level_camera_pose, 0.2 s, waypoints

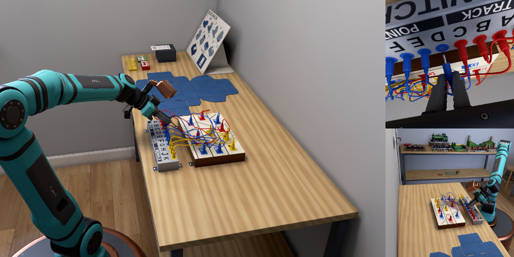R -93 710 1269, 71 68 17, -23 0 97, 11. Camera 1604, 0 51 86, 100 -1 0
R477678567571568517477500597011

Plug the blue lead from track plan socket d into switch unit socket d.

R477678567571569517476500597000
